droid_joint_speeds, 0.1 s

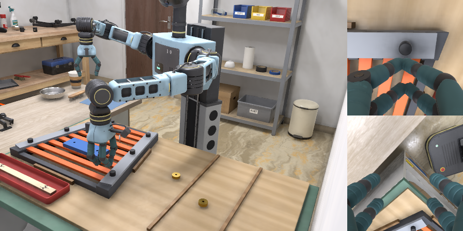R joints 112 64 -93 119 -74 100 75, 400 -240 198, 0 0 -100, -94 34 0, 60, tips 19 -38 131, 19 38 131, -19 37 131, -19 -38 131. L joints 92 42 -94 51 -87 89 46, 599 385 89, 0 0 -100, 80 61 0, 0, tips 19 2 130, 19 -8 131, -19 -5 130, -19 5 130. Torso joints 659. Base. Camera 914 1172 587, -54 -75 -38, -82 57 4

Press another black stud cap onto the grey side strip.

[0.00, 0.00, 0.00, 0.00, 0.00, 0.00, 0.00, 0.46, 0.000, 0.000, 0.000, 0.000, 0.000, 0.000, 0.000, 0.000, 0.000, 0.000, 0.000, 0.000, 0.00, 0.00, 0.00, 0.00, 0.00, 0.00, 0.00, 1.00, 0.000, -0.010, 0.000, 0.000, 0.011, 0.000, 0.000, 0.010, 0.000, 0.000, -0.010, 0.000, 0.000, 0.000, 0.000, 0.00]
